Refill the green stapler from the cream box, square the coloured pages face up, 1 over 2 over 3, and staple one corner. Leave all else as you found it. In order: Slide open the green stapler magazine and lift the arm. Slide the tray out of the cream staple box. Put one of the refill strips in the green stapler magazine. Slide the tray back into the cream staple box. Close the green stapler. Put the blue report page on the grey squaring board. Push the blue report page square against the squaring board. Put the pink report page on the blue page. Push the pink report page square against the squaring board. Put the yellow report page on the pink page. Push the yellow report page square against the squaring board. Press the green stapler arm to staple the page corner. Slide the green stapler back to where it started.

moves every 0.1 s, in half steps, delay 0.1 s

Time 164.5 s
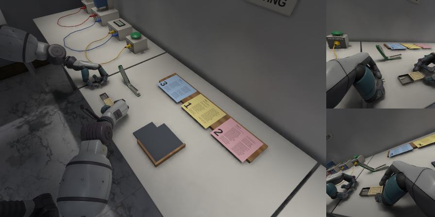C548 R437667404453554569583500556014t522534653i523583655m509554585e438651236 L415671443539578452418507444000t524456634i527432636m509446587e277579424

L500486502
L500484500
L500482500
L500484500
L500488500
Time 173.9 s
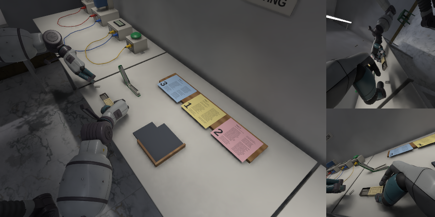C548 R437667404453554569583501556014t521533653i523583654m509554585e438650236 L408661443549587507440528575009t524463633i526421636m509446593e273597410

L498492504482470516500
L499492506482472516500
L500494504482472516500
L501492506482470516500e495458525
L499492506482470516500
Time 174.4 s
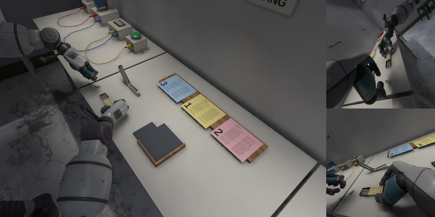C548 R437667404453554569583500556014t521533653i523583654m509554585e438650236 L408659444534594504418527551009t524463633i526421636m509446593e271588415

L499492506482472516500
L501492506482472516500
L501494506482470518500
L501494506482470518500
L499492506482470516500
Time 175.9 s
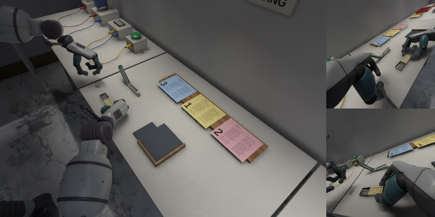C548 R437667404453554569583501556014t521533653i523583654m509554585e438651237 L406655447503597476401499484009t524463633i526421636m509446593e274573425

Lt500504505i498494506
Lt500517515i496479516
Lt500535519i496462517
Lt501542512i498463509
Lt499532503i499473500
Lt497516498i500488498
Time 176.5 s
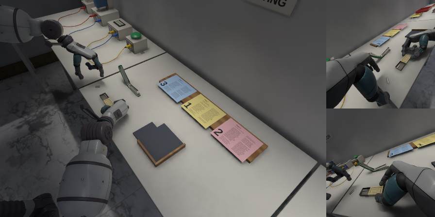C548 R437667404453554569583501556014t521533653i523583654m509554585e438651237 L406655447503597476401499484071t524503653i522379654m509446593e274573425

Lt497506499
hold
Lt500501500
hold
hold
hold
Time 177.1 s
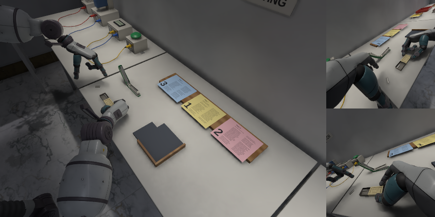C548 R437667404453554569583501556014t521533653i523583654m509554585e438651237 L406655447503597476401499484085t521514652i522371653m509446593e274573425

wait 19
Li500502501
L504502498496500500500t500497501i500511502
L506506495492500501500t500493501i500514502
L508508495492500499500t500490501i500514501
L508506497492500499500t500490500i500511500
Rt501504500i500497500 L506506497490500499500t500490500i500510500
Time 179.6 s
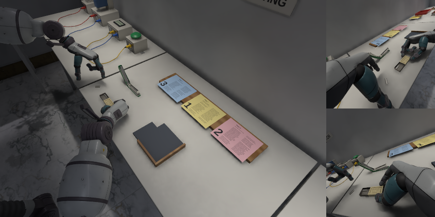C548 R437667404453554569583501556014t521533653i523583654m509554585e438651237 L407656446503595470401498484065t522503653i522389655m509446593e276577424

L506506497490500501500t500490500i500510500
L506506497492500501500t500489500i500510500
L508508497492500499500t500489500i500511500
L508508495490500499500t499489500i500511500
L506506495490500501500t500489500i501511500
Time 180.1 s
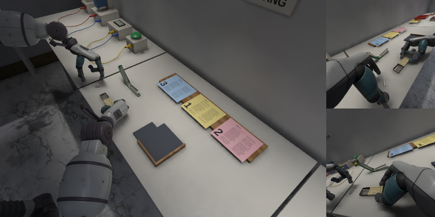C548 R437667404453554569583500556014t522534654i523583655m509554585e438651236 L409658445504592462401497484040t521487653i522406655m509446593e279582424

L506506497492500501500t500490500i501511500
L508508497492500499500t500490500i501511500
L508508495492500499500t500490500i501511500
L506508497492500499500t500490500i501505500
L506508497492500501500t500490500i501505500
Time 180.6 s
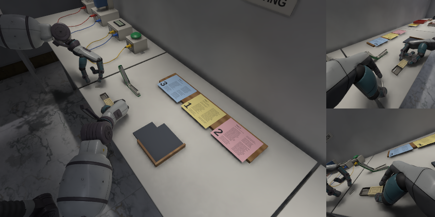C548 R437666404453554569583500556014t522534654i523583655m509554585e438651237 L410660443504589455401496484017t521471653i523422655m509446593e281587423

L504508498t500489500i500504500
L502508500t500499500i500502500
L502508500t501492498i502511497m500500498
L502508500t500499500i500501500m500500501
L502508500t500496500m500500501
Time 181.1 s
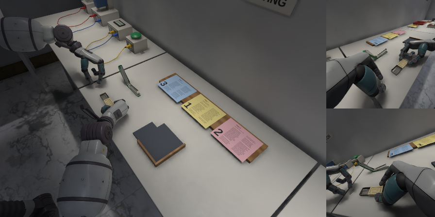C548 R437666404453554569583500556014t522534654i523583655m509554585e438651237 L411662443503588453401495484002t522460652i525430654m509446592e283589422

L502508500t499498501
L502508500t500492498i501507498m500500499
L502508500t502483495i503518494m500501496
L502508500t500501500i500498500m499500500
Lt499506502m500500501
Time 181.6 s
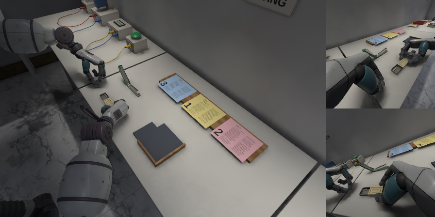C548 R437666404453554569583500556014t522534654i523583655m509554585e438651236 L411664443503588453401495484000t522452651i525434653m508446591e283591422

Rt499503499 L500502502t499506502
hold
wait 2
L500502500
L500506500
L500510500
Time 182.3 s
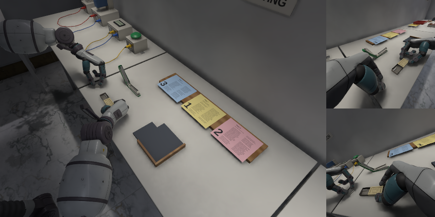C548 R437666404453554569583500556014t522534653i523583655m509554585e438651237 L412664443503588453401496484002t521458653i524426654m509446593e284591422

L500508500
L500508500
L500506500
L500506500
L500506500
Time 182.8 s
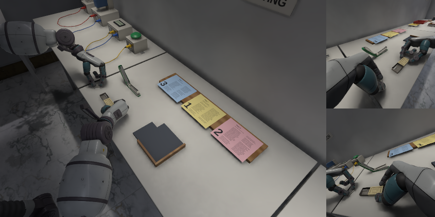C548 R437666404453554569583500556014t522534653i523583655m509554585e438651237 L411666443503588453401495484002t521458653i524426654m509446593e284592422

R500500500 L500500500
hold
Li500499501
hold
hold
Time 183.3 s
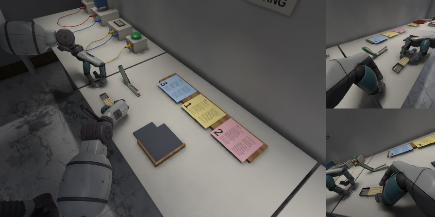C548 R437666404453554569583501556014t521534653i523583655m509554585e438651236 L411666443503588453401495484002t521458653i524425655m509446593e284592422

Li499500500
Li499501500
hold
hold
Li500500499
Lt500496500i501505500
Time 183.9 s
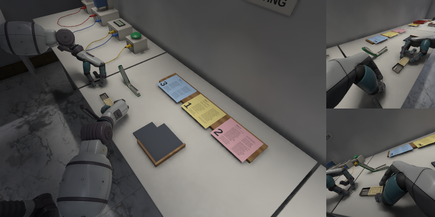C548 R437666404453554569583500556014t521534653i523583655m509554585e438651236 L411666443503588453401496484002t521458653i524426655m509446593e284592422

L500500498t500495500i501506500
L502500498t500495500
Lt500495500i501506500
Lt499495500
Lt499498499i500503499
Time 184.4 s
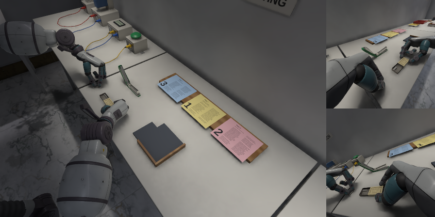C548 R437666404453554569583500556014t521534653i523583655m509554585e438651237 L412666443503588453401495484000t522452654i525433656m509446593e284592422

Lt500496498i501506498m500500498
L500500500m500501496
L500496500i501505499
L500494500t500497499i500504499m500500496
L500492500m500500497
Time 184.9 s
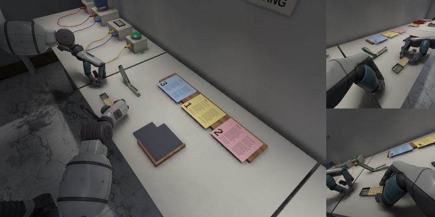C548 R437666404453554569583500556014t521534653i523583655m509554585e438651236 L412665443503588453401495484000t522452653i525434655m509447588e284592422

L500490500m500499497
L500486500
L500482500
L500480500
L500484500t500497499
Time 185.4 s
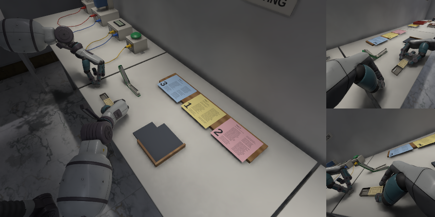C548 R437666404453554569583500556014t521534653i523583655m509554585e438651236 L412662443503588453401495484000t522452653i525435655m509446585e283590422

L500492500t500496499
Li500504499m500500499
Lt501495499i501504498
Lt500497500i500503499m500500498
Lt500497499m500500499
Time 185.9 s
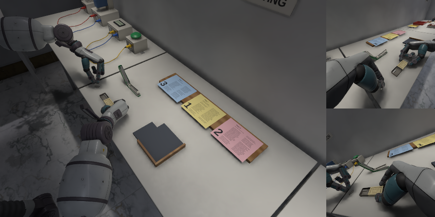C548 R437666404453554569583500556014t521534653i523583655m509554585e438651236 L412661443503588453401495484000t521451653i525435655m509446584e283589423

Lt500497499m500500501
L491494505506500499500t500498499i500503499
L477484511520498500500t500501500i500498500m500500504
L465476514530498501500t500505500i499492500m500500507
L463472514532500500500t500506500i499491500m500500507
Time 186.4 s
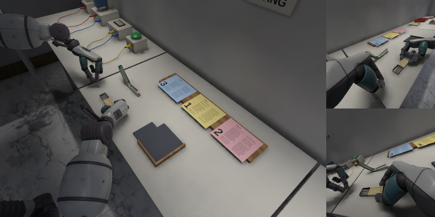C548 R437666404453554569583501556014t521534653i523583655m509554585e438651237 L408658445503593464401497483000t521453653i525432655m509446588e277581424

L471478511526500501500i499494500
hold
hold
L500502502
hold
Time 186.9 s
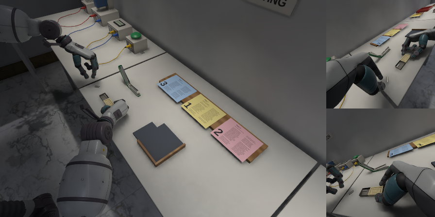C548 R437666404453554569583501556014t521534653i523583655m509554585e438651236 L404655447503597475401499483001t521457653i524426655m509446593e273572425

hold
hold
L510506497492508501500
L519514494484514502500
L525520491478518500500
L525518491478518500500
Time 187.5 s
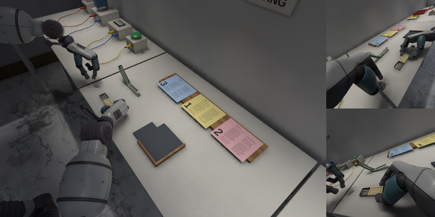C548 R437666404453554569583500556014t521534653i523583655m509554585e438651236 L406657446501595468401497490001t521458653i524426655m509446593e279582424

L525516491478518502500
L523516491480516502500
L515516492486510502500
L508516495494504501500
L502514498498502500500
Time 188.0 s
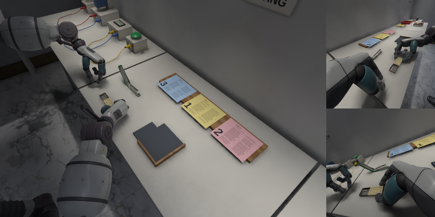C548 R437666404453554569583501556014t521534653i523583655m509554585e438651237 L411661443495588453400496503001t521458653i524426655m509446593e289594423

L500514500
L500514502
L500512500
L500510500
L500508500
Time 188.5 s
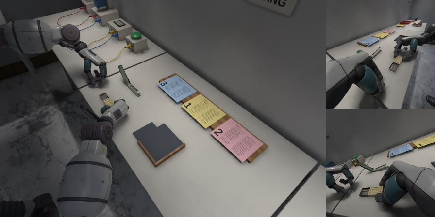C548 R437666404453554569583501556014t521534653i523583655m509554585e438651237 L411665443495588453400496503001t521458653i524426655m509446593e290596423

L500508500
L500506500
hold
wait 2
Lt500497500i500504500
Lt500496500i501505500
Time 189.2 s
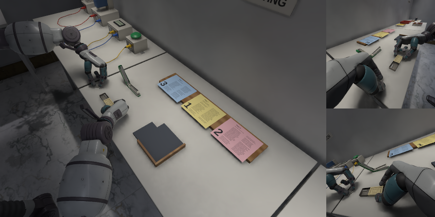C548 R437666404453554569583500556014t521534653i523583655m509554585e438651237 L411666443495588453400496503001t521458653i524426655m509446593e291596423

Lt500496500i501506500
Lt500496500i501506500
Lt500496500
Lt500496500
Lt500498500
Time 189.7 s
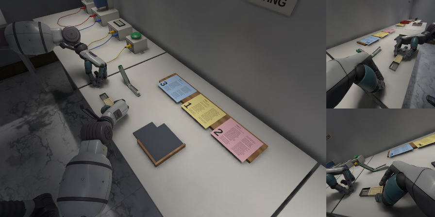C548 R437666404453554569583500556014t521534653i523583655m509554585e438651237 L411666443495588453400496503000t521452653i525434656m509446593e291596423

Lt500497499i501507498m500500499
Lt500497499m500500496
hold
Lm500500496
Rt501503499 Lm500500497
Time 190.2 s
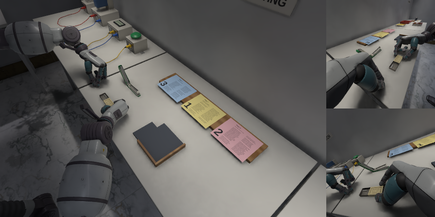C548 R437666404453554569583500556014t521534653i523583655m509554585e438651237 L411666443495588453400496503000t521453654i525435655m509446589e291596423

Lm500500497
hold
hold
L500498500
L500496500
L500492500
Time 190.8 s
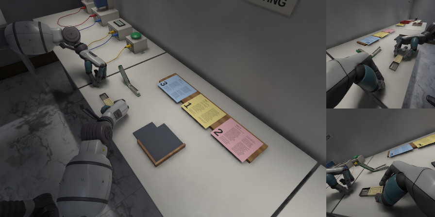C548 R437666404453554569583500556014t522534653i523583655m509554585e438651236 L411666443495588453400496503000t521453654i525436655m509446586e290596423

L500490500
L500488500
L500484500
L500482500
L500482500
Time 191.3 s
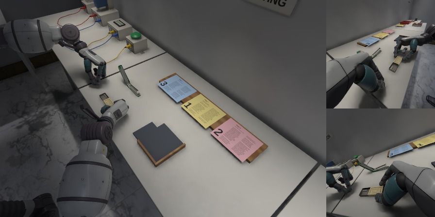C548 R437666404453554569583500556014t522534653i523583655m509554585e438651236 L411662443495588453400496503000t521453654i525436655m509446586e290594423

L500484500
L500486500
L500492500
hold
hold
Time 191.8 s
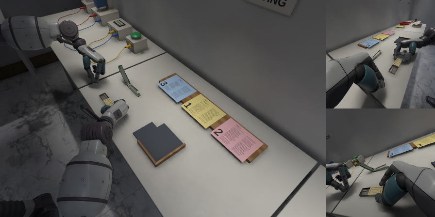C548 R437666404453554569583500556014t522534653i523583655m509554585e438651236 L411659443495588453400496503000t521453654i525436655m509446586e289593424

L517496488504514498500
L533492474509528495500
L545490467511536495500
L545490467511536495500
L543490467509536495500
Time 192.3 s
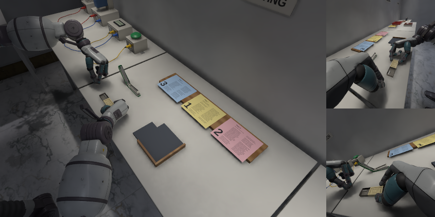C548 R437666404453554569583500556014t522534653i523583655m509554585e438651237 L418658438489591460403498523000t521453654i525436655m509446586e298598425

L541490467509536495500
L541490467509536495500
L543490467511534495500
L545490471511532495500e557508510
L547490475509530493500
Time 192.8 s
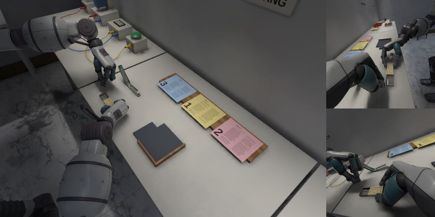C548 R437666404453555569583500556014t522534653i523583655m509554585e438651237 L428656430483595474415499552000t521453654i525436655m509446586e313602427

L553490488503522492500
L558494496499512490500
L563494501499506488500
L563494505498506486500
L559496507499506488500
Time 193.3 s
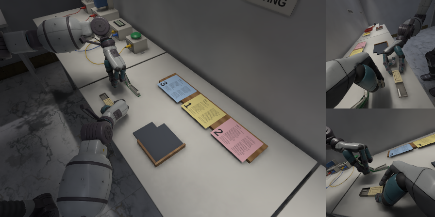C548 R437666404453555569583500556014t522534653i523583655m509554585e438651237 L443654429488597478423505564000t521453654i525436655m509446585e328606427

L555496510501504488500
L548500517503502490500
L539502524505500491500
L533506526507500493500
L529506525507498493500
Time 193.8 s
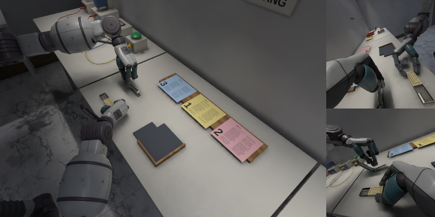C548 R437666404453555569583500556014t522534653i523583655m509554585e438651237 L456654433496598480426511566000t521453654i525436655m509446586e339608426

L520504516
L507502505
hold
hold
hold
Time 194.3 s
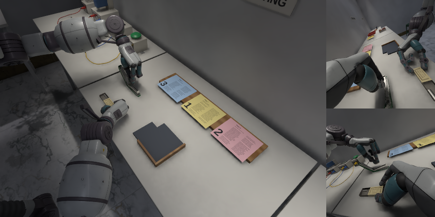C548 R437666404453554569583500556014t522534653i523583655m509554585e438651236 L460654436499598482426511566000t521453654i525436655m509446585e341608426

hold
L498510500
L496522498
L496528498
L498524498
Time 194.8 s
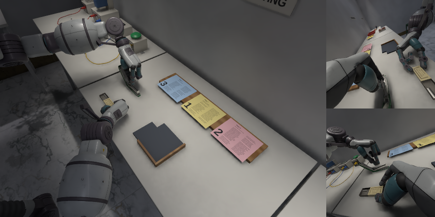C548 R437666404453554569583500556014t522534653i523583655m509554585e438651236 L459658435499598482426511566000t521453654i525436655m509446586e340609425

L500514500
L500506500
L500500500
hold
hold
L500502500
